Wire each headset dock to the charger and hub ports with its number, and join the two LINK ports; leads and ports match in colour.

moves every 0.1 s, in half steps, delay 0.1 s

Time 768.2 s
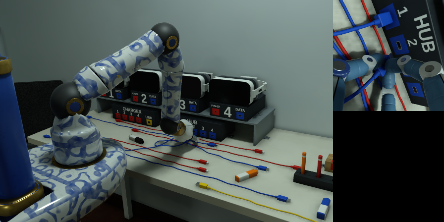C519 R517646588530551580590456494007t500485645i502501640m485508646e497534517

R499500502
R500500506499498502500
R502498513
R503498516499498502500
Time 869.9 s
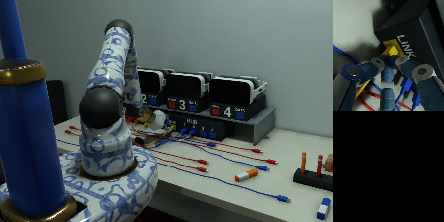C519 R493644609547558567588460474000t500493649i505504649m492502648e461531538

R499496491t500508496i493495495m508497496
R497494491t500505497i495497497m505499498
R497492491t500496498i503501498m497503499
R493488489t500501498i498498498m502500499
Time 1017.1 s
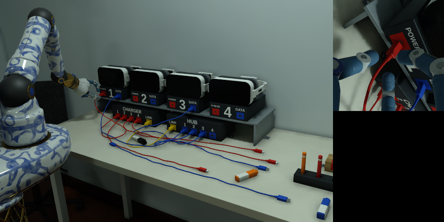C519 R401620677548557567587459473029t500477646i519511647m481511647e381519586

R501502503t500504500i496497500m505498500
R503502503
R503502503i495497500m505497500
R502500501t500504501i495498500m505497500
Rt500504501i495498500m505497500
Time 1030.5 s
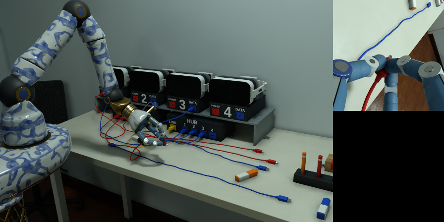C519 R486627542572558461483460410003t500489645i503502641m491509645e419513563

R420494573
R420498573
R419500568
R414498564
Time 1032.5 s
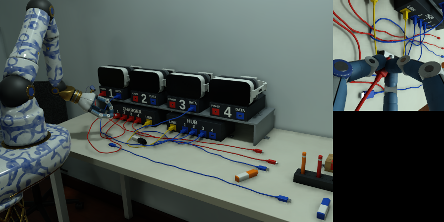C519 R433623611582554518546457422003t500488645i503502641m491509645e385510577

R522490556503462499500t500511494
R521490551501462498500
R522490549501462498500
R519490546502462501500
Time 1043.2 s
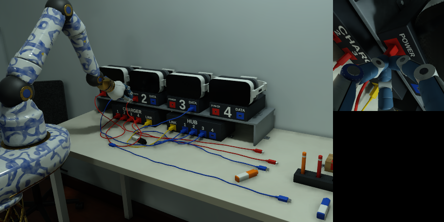C519 R449619648547558567588459474000t500494649i505504648m492501649e404510571

hold
R511502516
R511500516
R510500514
R508500509
R501500503
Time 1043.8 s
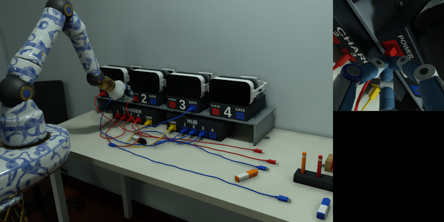C519 R449619648547558567588459474000t500494649i505504648m492501649e404510571

R497500497t500510495
R494498492t500506496i496496496m509498494
R495494490t500504497i497496498m507499496
R494492492t500495499i504500499m498503498
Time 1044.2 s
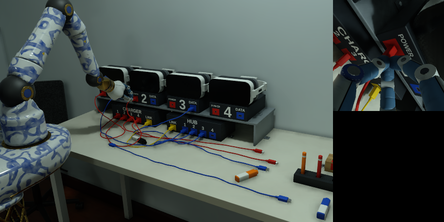C519 R448618647547557567587459473000t500494648i506505647m493502648e404509570

R492490491t500499499i500498499m501501498
R482484477t500495499i504501499m497503498
R471482459t500491499i508504499m493505499
R464478448t500485500i513507500m488508500
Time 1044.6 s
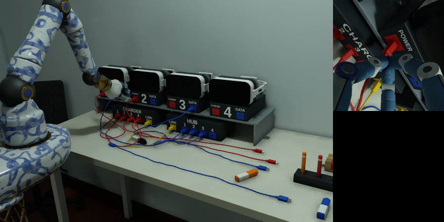C519 R445615642547557567587459473006t500489647i509505646m490505646e401505567

R461478445t500488500
R466482451
R471486459
R484492478
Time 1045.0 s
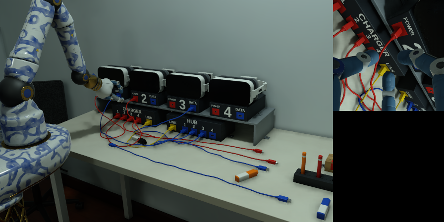C519 R437611631547557567587459473030t500477647i520511647m480512647e397499560

hold
hold
hold
R500498500
B500498500
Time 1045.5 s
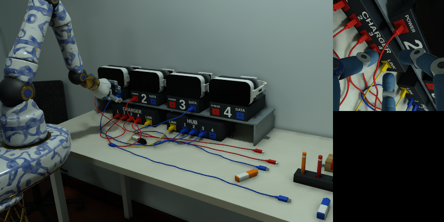C519 R436611631547557567587459473031t500477647i520512647m480512647e396499559

B500491500
B500480500
B500470499
B501462499
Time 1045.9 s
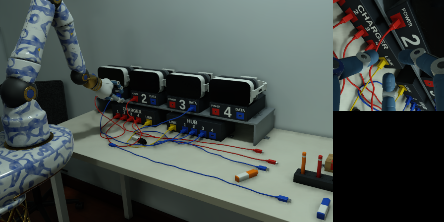C519 R443611626547557567587459473031t500477647i520512647m480512647e403499555

B501456499
B500450499
B500446499
B501446499
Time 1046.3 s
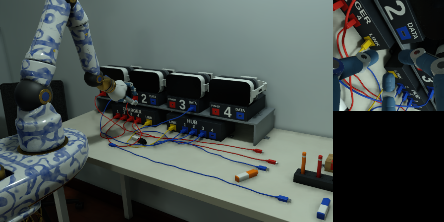C519 R461610614547557567587459473031t500477647i520512647m480512647e420499543

B501446499
B500449499
B500454499
B500460499
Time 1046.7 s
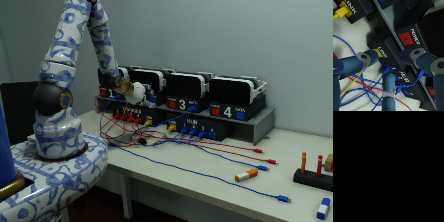C519 R480610601548557567587459473031t500477647i520512647m480512647e439499530

B501468500
B501477500
B500487500
hold
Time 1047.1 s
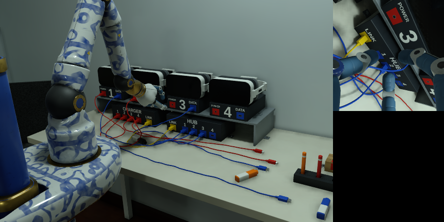C519 R489611595548557567587459473031t500477647i520512647m480512647e448499524

hold
hold
hold
hold
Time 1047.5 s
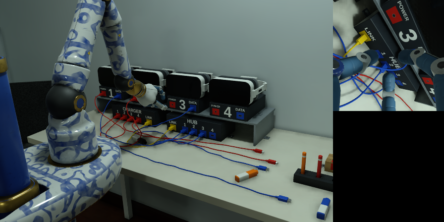C519 R488611595548557567587459473031t500477647i520512647m480512647e448499524

hold
R530504487500504500500t500498500i502501500m498501500
R564508472500508500500t500495500i505503500m495502500
R585510467500512500500t500495500
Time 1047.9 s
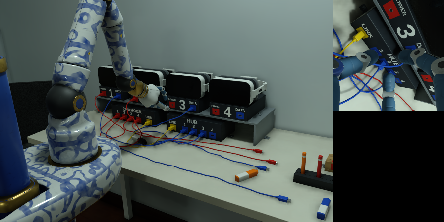C519 R495611592550557565586459470034t500475647i522512647m478513647e451500523

R592508463500516500500m497502500
R593506454500518500500
R589504445500518500500
R582506434500518500500
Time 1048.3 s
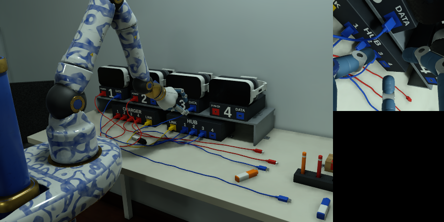C519 R515613582557557559582459460041t500472647i525514647m476514647e459501521

R576506428500518500500
R573504425500518500500
R572504427500518500500
R574508429500520500500
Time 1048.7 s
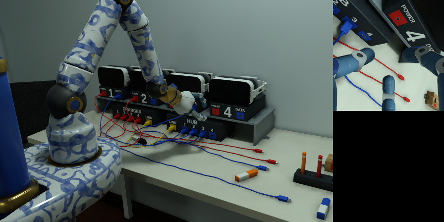C519 R532614566564557551576460449041t500471647i525514647m475514647e466503516

R575512432498520499500
R579524439498518499500
R577538450500518500500
R574556461500520500500
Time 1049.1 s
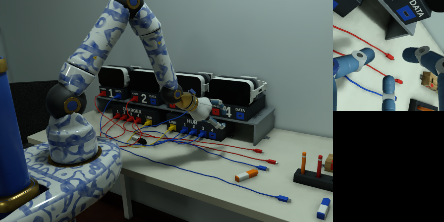C519 R549620552571558541568459439042t500471647i525514647m475514647e475508514

R570568472501520498500
R562576484501518498500
R555578493500518500500e542576539
R545570498500514500500e532570538
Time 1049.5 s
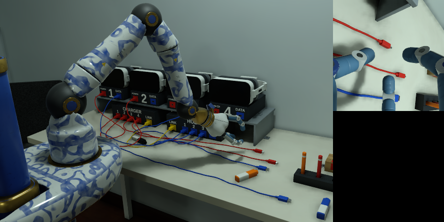C519 R564636547576557531559460430042t500471647i525515647m475514647e487524520

R532556504500508500500e523556526
R518532504500504500500e512534514
Re502510507
hold
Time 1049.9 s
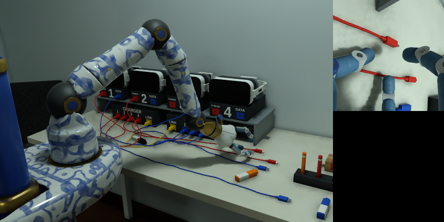C519 R568643548577557528556459428042t500471647i525514647m475514647e490531523

hold
R529500514498502499500
R559500526
R569504529
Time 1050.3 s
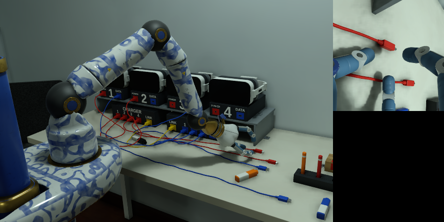C519 R575643551577557527556459428042t500471647i525514647m475514647e491534524

R562508522
R539516515
R516524507
R503518499
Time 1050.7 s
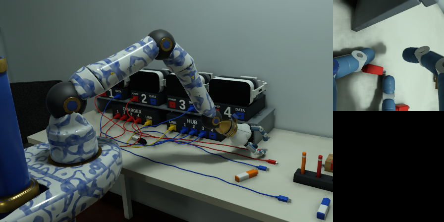C519 R584647554577557527556459428042t500472647i525515647m475514647e494541525

R496508494
R490504486
R484504478t500497501
R481504473
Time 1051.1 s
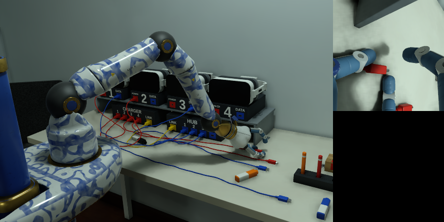C519 R582648552578557527556459428040t500473646i525515647m476515647e495540523

R480504472t500496501m499499500
R481504473
R481504473t500495501
R481504473
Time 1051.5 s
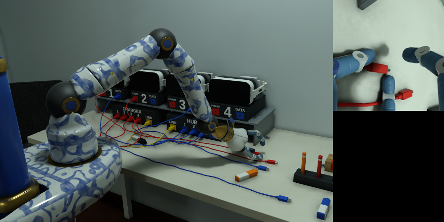C519 R578647547578557527555459428041t500472646i525515647m476514647e495538521

R481504475m499500499
R486504485
hold
Rt500496502m500501501
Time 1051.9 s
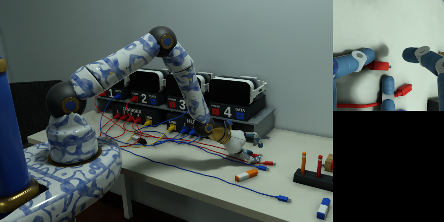C519 R576647543578557527555459428041t500472646i525515647m475514646e495537519

hold
Rt500495502
R499502497
R502490501
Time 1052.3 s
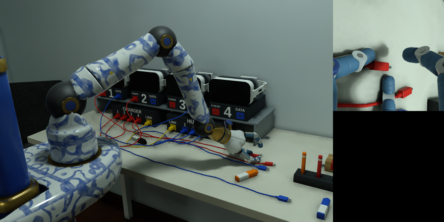C519 R576647543578557527556459428042t500472647i525515647m475515647e495537519

R501476503497504501500t500503501i496497500m504497500
R499460504500510500500t500506498i495497498m505497498
R492456504500518500500t500511496i491495496m509494496
R484466505500528500500t500503499i499500500m501499500
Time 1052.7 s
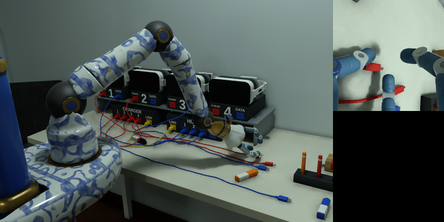C519 R576640544579557521550459424032t500475646i520512645m480512645e491531522

R475482511497536501500t500504499i496498499m504498499
R471496512497538501500t500506499i493496498m507496498
R469508511498538499500t500499501i501501501m499501501
R472516510498540499500i503502502
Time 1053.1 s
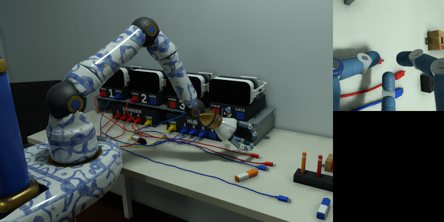C519 R570638545582558500529459414020t500481645i515509644m485509644e479531538

R468522513498538499500
R468524513500530500500
R472522510500522500500
R484514505e483518520
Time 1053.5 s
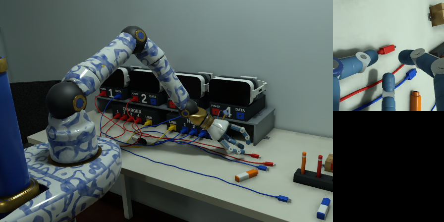C519 R564643548580558482509459409031t500476647i520512647m480512646e469539550

hold
hold
hold
hold
Re506498494
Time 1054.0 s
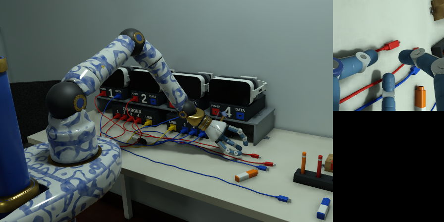C519 R563644548579558481508459409031t500476647i520512647m480512646e468540551

Re521490480
Re534482467
R500498500e540482462
R499498502e534486467
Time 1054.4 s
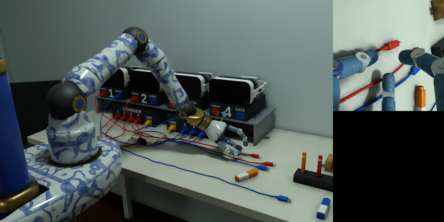C519 R563644547579558481508459409031t500476647i520512647m480512646e474537545

R501498503e519494481
hold
hold
hold
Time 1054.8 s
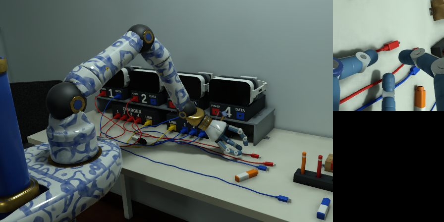C519 R563644548579558481508459409031t500476647i520512647m480512646e477536542

R521500492500504500500i501500500m499500500
R544502487500506500500
R551506485500506500500
R546508488501506498500
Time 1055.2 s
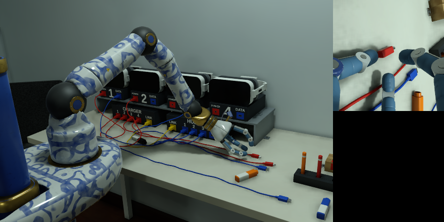C519 R570644546579558478505459409032t500476647i521512647m479512646e480539541

R535514490
R521518494
R509510497
R503504497500500500500
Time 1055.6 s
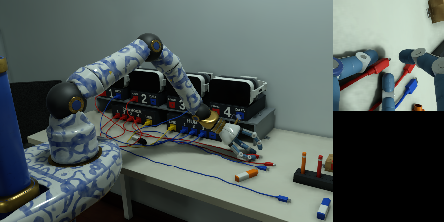C519 R576647544579557477503459409032t500476647i521512647m479512646e484544540

hold
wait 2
R499502502
R499506502
R500508500
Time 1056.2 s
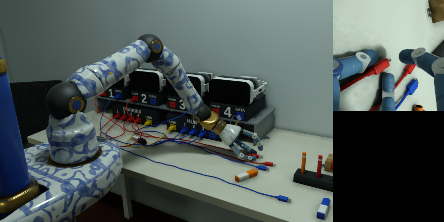C519 R576648544579557477503459409032t500477646i521512647m479512646e484545540

R500500500
Rt500497501
hold
Rt500497501
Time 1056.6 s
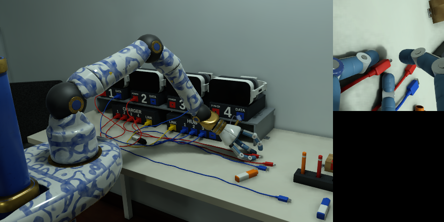C519 R576648544579557477503459409031t500477646i521512647m479512646e484545540

hold
R500500500t500497501
Rt500501501i497499500m502499500
R500504500t500507500i493496500m507496500
R500508500t500511500i490494500m510495500
R501510498t500502499i497498499m503499499
R501508498t500506497i491494495m509495495
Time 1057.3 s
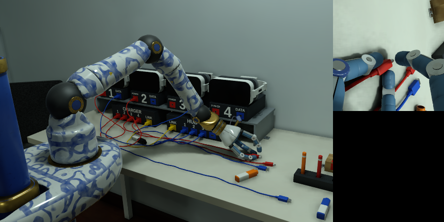C519 R576649544579557477503459409015t500486646i514508647m486509647e484545540

Rt500510495i486492491m514490491
R499506497t500513495i483490490m517489490
Rt500511495i488493493m514489491
Ri493496496m513487491
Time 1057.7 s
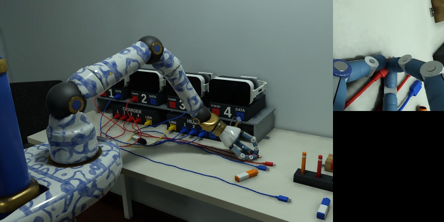C519 R576649544579557477503459409004t500489644i504503641m490509645e484546540

hold
hold
R498474499500496500500
R494444500500490500500i493496496m512486490
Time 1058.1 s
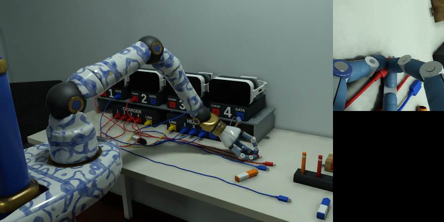C519 R576647544579557478504459409004t500489644i503502640m490509645e483544540

R487434500500480500500t500505498i499500500m507489494
R482444498501470498500m507489494
R476450496499464497500m507489494
R471452499501462498500t500508496m508488493
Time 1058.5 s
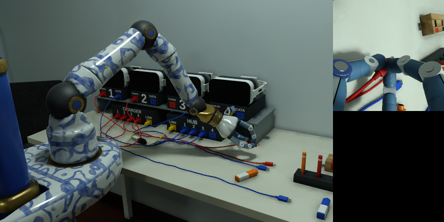C519 R572634544583556494522458412004t500487645i503502641m489508645e480529535

R468454502501462498500t500509495i497499498m510488492
R466458501501462498500t500511494i495497497m511486491
R463458503501462498500i495497496m512486490
R461460504501462498500
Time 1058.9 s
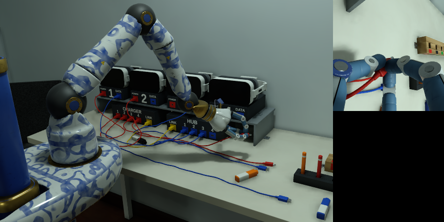C519 R564625545582555517545458421003t500488645i502502640m489508645e480517521

R457464509501462498500i496497497m512485490
R458470514501462498500
R457474515503460499500
R456478519503460499500
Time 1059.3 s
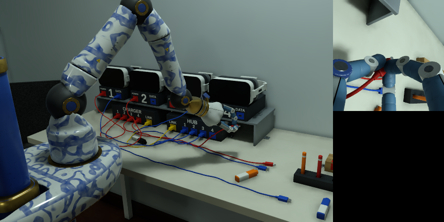C519 R554618548574554540565458436003t500487645i502501640m489507645e478509510

R457482524503460497500
R458488526501462496500t499512494i497498499m512485490
R459492529501462498500
R460496533503462499500
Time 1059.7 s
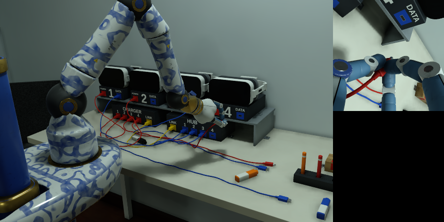C519 R544616554561553559579457457003t500487645i502501640m488507645e479506503

R454498544503468499500
R446500556502478501500
R436500567500488500500t499508496i504502502m507488494
R431500576
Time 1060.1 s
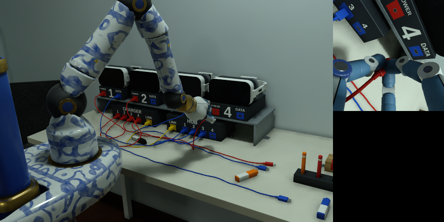C519 R532615566550552569585457470003t500487645i502501640m488507645e477506505

R425500581
R423500582t500507497i501501501m507492495
R422500578t500505498i502501501m505493496
R421500573
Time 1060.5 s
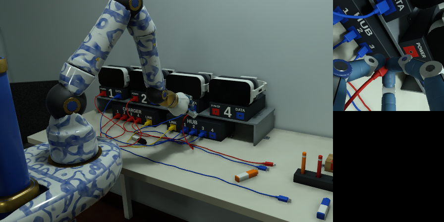C519 R515616583550552569585457471006t500487645i505503642m488508645e470506517

R417498568
R414498563
R410500557
R413504554
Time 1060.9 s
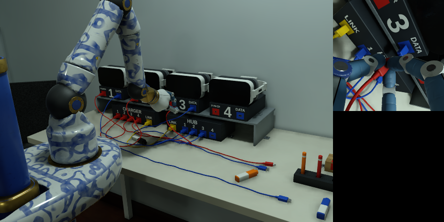C519 R496616597550552569585457471007t500487646i506504643m488508645e460506527

R443512557
R484520562
R511522556
R522516543t500507496i498499498m506492495
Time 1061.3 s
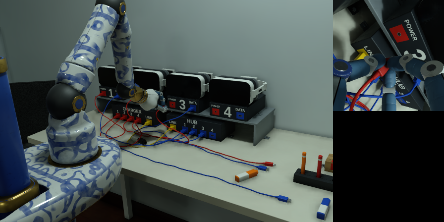C519 R490619610550552569585457471007t500487646i507504643m488508645e457511535

R518508523t500508496i496498498m508490495
R508502507t499509495i494497497m509489493
Rt500508496i498499499m507490494
Rt499504498i505503503m503492497
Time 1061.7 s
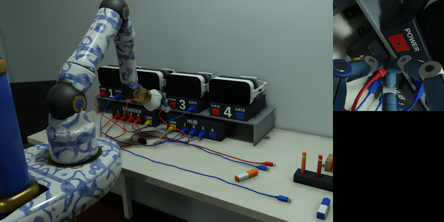C519 R492620613550552569585457471004t500488645i503502641m489508645e458513537

Rt499505497i503502502m505491496
R501500503500498500500t500506497i501501501
R504498506500496500500t500505498i501500500m504493497
R507498511500496500500
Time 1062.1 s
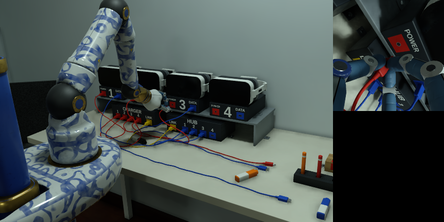C519 R493620614549552570586457472007t500487645i506504642m488508645e459513537

R508498513500494500500
R509500511500494500500
R509498511502494501500
R509498511
